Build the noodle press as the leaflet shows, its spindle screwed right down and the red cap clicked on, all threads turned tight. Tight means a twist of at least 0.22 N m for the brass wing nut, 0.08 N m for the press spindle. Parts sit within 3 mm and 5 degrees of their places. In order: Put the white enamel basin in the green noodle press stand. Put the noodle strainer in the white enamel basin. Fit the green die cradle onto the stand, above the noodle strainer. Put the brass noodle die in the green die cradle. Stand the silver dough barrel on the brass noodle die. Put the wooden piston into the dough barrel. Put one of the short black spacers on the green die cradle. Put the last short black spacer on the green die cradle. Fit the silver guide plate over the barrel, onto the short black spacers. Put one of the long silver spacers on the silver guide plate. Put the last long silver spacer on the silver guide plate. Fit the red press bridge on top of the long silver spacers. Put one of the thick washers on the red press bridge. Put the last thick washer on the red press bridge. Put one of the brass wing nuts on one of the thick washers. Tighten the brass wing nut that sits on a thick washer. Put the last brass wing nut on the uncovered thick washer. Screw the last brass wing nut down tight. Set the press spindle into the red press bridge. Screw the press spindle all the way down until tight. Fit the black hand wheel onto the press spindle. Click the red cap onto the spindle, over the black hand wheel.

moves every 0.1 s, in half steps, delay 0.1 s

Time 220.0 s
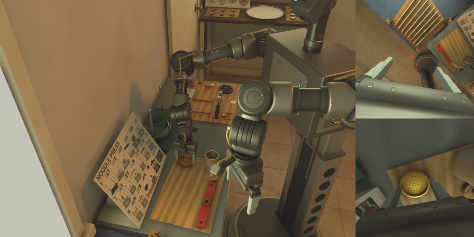C538 R503789536500600500593500464072e502682585 L538679394500600500469500595110e600603391

R489456526
R480444542e493452543
R470438561e496444562
R462438575e502446577
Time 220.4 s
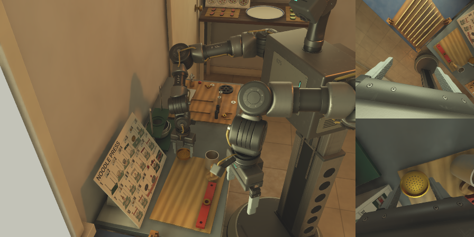C538 R499779544500600500593500464072e501674593 L538679394500600500469500595110e600603391

R456442586e507448585
R451446590e512452581
R447452591e517458577
R441456591e518462568
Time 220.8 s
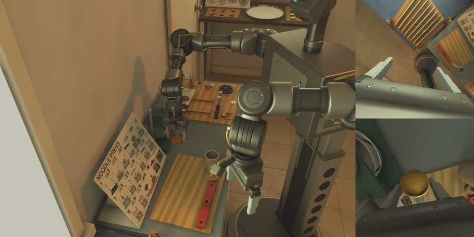C538 R489768561500600500593499464072e504664610 L538678394500600500469500595110e600603391

R439466592e517472560
R436474589e518480551
R436486585e514488537
R439496580e509494524
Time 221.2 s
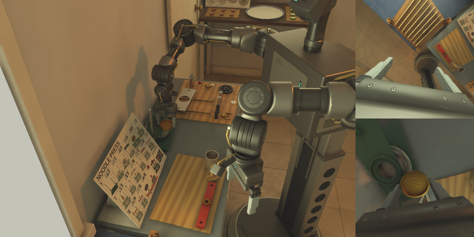C538 R477763579501600500593499464072e507660620 L538679394500600500469500595110e600603391

R446502566
R457508551
R470510533
R481506518
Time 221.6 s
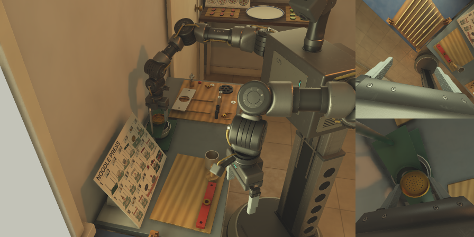C538 R468764590501600500593499464072e508661622 L538679394500600500469500595110e600603391

R493502509
R499500503
hold
hold
hold
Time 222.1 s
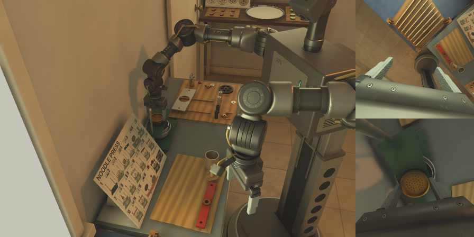C538 R467765592501600500593499464072e508661622 L538679394500600500469500595110e600603391

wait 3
R500500500
R500504500
R500508500
R502510499
R502510499
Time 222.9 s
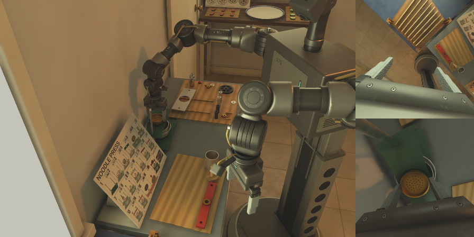C538 R467766592501600500593499464072e508663621 L538679394500600500469500595110e600603391

R502510499
R500508500
R500506500
hold
